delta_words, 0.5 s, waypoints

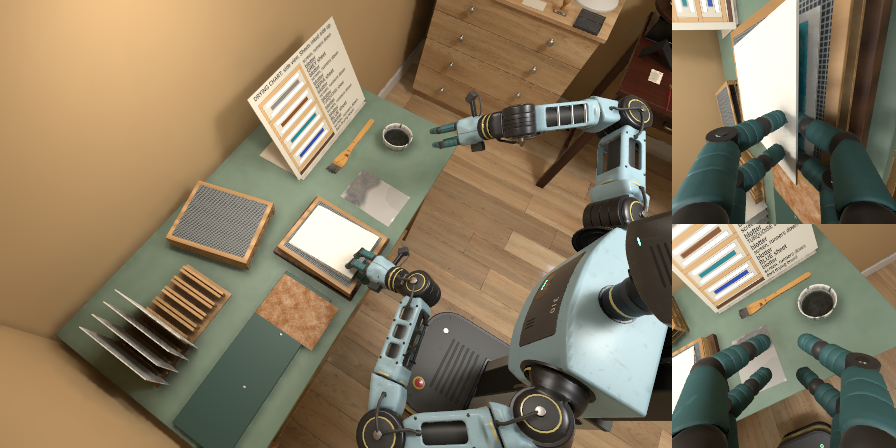R 313 802 679, -53 74 41, 80 28 52, 24, tips 18 -20 131, 19 20 131, -19 20 131, -19 -20 131. L 86 951 368, -62 60 50, 48 80 -36, 0, tips 18 8 131, 19 -6 130, -19 -6 129, -19 7 132. Base. Camera 1853, 3 89 45, 100 -4 0

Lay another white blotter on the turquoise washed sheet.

R right 0 open 1t500500500i500500500m500500499r500500500 L left 1 down 1 away 1 tipnear 2 tipright 2 open 1t500492497i500511495m500511495r500487494 B500500500
